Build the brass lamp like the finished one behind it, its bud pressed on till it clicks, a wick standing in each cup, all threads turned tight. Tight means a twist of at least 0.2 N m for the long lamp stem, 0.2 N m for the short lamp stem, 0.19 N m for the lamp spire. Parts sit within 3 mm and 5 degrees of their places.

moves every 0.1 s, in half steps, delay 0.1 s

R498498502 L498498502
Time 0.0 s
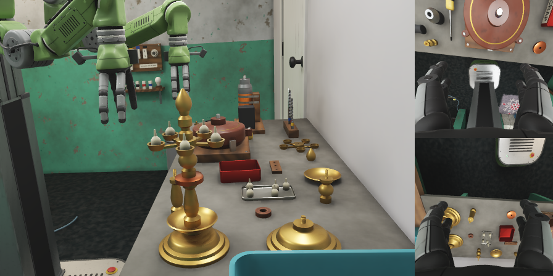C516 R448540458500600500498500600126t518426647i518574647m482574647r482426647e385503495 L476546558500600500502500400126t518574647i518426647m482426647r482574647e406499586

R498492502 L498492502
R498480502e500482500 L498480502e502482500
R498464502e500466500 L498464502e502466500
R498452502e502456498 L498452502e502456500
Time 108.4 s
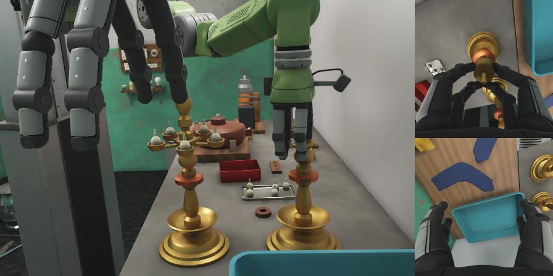C516 R483513320500600500530500595126t518426647i518574647m482574647r482426647e450477386 L535554405501600499463500407023t519519645i518480645m482496645r482504645e492501470

L498512510502514502500
L498514510500522500500
L498514510500524500500
L500514510502524502500
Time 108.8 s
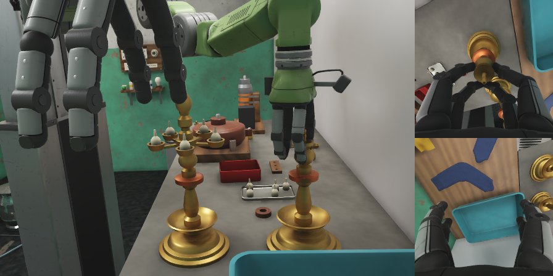C516 R483513320500600500530500595126t518426647i518574647m482574647r482426647e450477386 L535554406501600499454500411023t519519644i518480645m482496645r482504645e492501471

L500514510504520503500
L498514508502514502500
L498514508502510502500
L498512508502510502500i501556454
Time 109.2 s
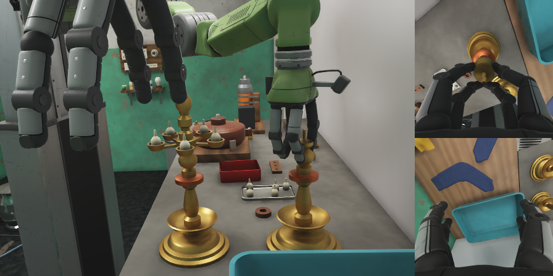C516 R483513320500600500530500595126t518426647i518574647m482574647r482426647e451477386 L535554406501600499443500418023t520519644i518480645m482496645r482504645e492501471

L500500502500498500500
Li501556453
hold
Li501556453
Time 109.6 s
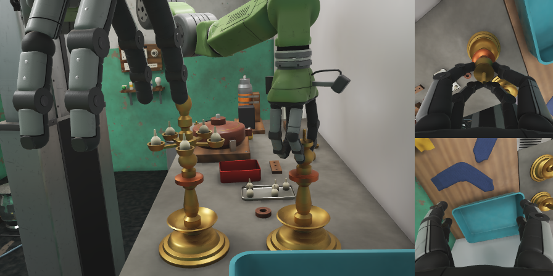C516 R483513320500600500530500595126t518426647i518574647m482574647r482426647e451477386 L535554406501600499444500417023t519519644i518480645m482496645r482504645e492501471

Li501556453
L499502504500504500500i501556453
L499506506502506502500i501556453
L499510506502510502500i501556453
L500512508502518502500i502556453
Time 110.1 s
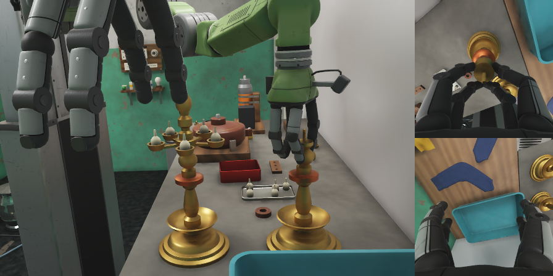C516 R483513320500600500530500595126t518426647i518574647m482574647r482426647e451477386 L535554406501600499443500418023t520519644i518480645m482496645r482504645e492501471

L500514510502522500500i502556453
L500514508502524500500t498458472i502556454
L500514508502522502500i502556454
L500514508502518502500i502556454
